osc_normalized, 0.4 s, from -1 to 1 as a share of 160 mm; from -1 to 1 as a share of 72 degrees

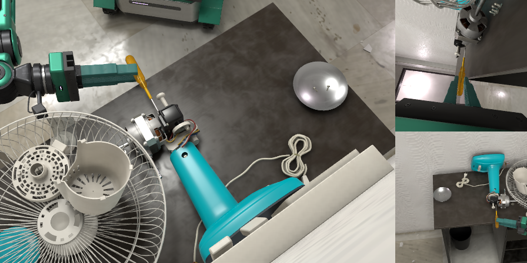R 978 145 31, -34 93 -17, 10 -14 -98, 17. Camera 1404 372 901, -34 -6 -94, -17 98 0

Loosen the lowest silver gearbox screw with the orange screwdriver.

[0.021, 0.011, 0.000, 0.000, 0.000, 0.000, 0.87]
